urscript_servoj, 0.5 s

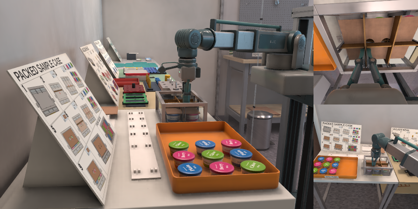R joints -33 92 104 103 0 -92 34, 608 362 77, 0 0 -100, -1 -100 0, 2. Torso joints 650. Camera 832 1409 328, -11 -97 -24, -99 11 0
servoj([-0.5767, 1.6086, 0.104, 0.103, -0.0033, -1.6118, 0.5849])
rq_move(250)
set_torso([0.650])

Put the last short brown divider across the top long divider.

servoj([-0.5767, 1.6027, 0.104, 0.102, -0.0032, -1.6045, 0.5849])
rq_move(223)
